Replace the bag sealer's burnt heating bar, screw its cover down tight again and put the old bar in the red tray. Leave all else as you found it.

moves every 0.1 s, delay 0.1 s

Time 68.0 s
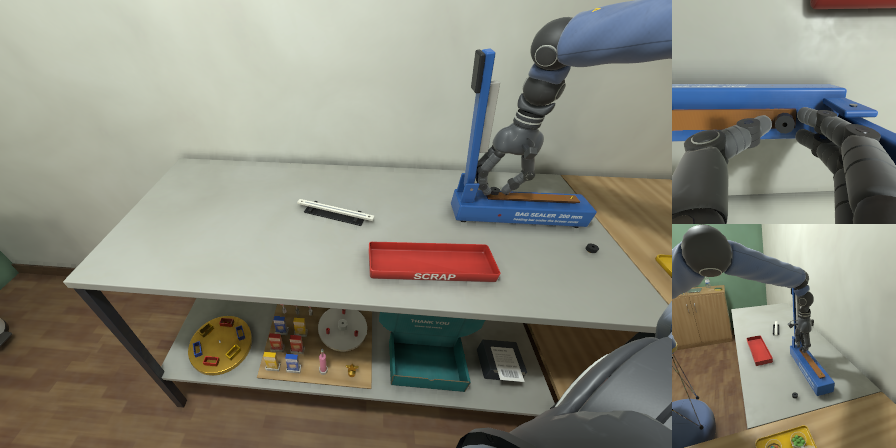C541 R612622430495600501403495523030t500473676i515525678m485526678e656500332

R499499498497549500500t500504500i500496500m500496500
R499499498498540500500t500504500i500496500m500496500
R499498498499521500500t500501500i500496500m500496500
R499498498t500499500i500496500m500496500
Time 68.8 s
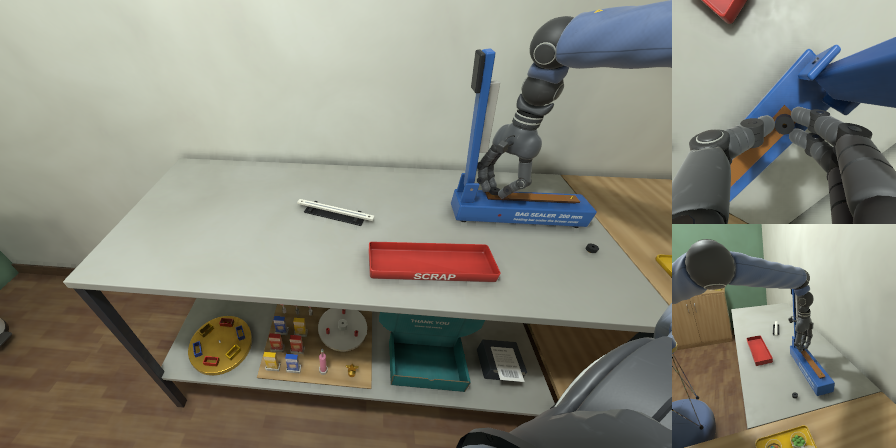C541 R612622429495600500444497583019t500476677i515519678m485518678e659507332

R500498499503457500500m500498499
R500498499503452500500t500506498i500495499m500497499
R500498499503451499500t500506498i500496498m500496498
R499498500503450499500t500507498i500495498m500495498e486481505
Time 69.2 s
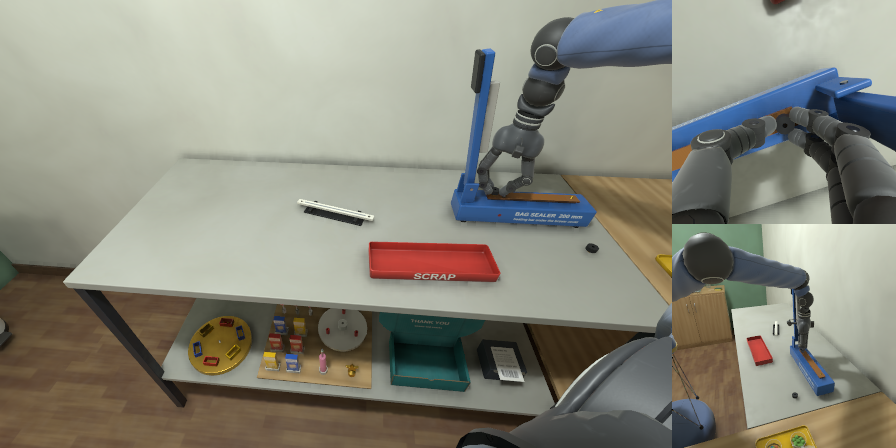C541 R612622429494600501409495541015t500479676i515516678m485517677e657503332

R499497500503449500500t500508497i500494498m500495498
R499497500503449500500m500495498
R499498500503449500500t500509497
R498497500503449499500i500493498m500494498
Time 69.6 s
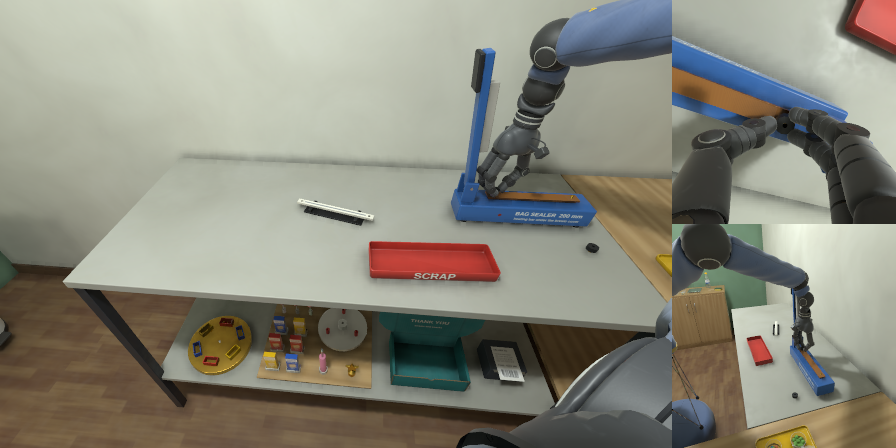C541 R612622430495600500406495467013t500480676i515515677m485516677e652494332

R498497500503448499500
R498497500503448500500
R498497500503449500500
R497498500504449500500e481482506
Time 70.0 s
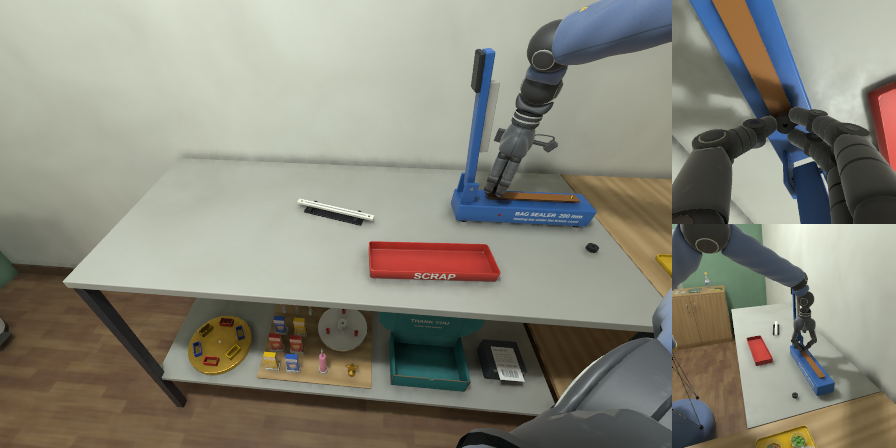C541 R612622430495600500456497410013t500480676i515515678m485516677e644485334

R497498500504448500500
R497497499503449500500
R497497499503449500500
R497498499503448500500
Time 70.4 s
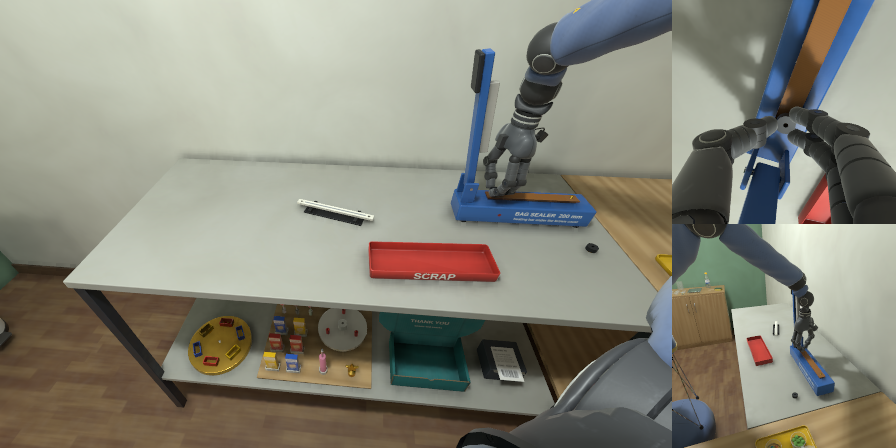C541 R611622430495600500530501405013t500480676i515516678m485516677e635476336

R497498499503454500500t500505498i500495498m500496499
R497497499502472501500t500501500i500498500m500499500
R498497499501489501500t500498500i500501500m500501500
R499498499501499501500t500496500i500501499m500502499
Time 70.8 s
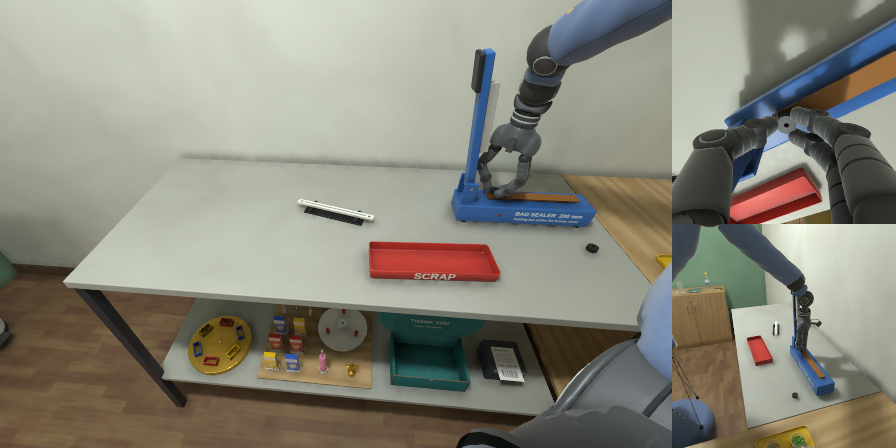C541 R611622430495600500580504440013t500481676i515518678m485517678e627469337

R499498499500510500500t500495500i500502499m500503499
R499498499499529500500t500494500i500505499m500505499
R500498499498544501500i500508500m500507500
R500498499498550501500t500496501i500508500m500506501
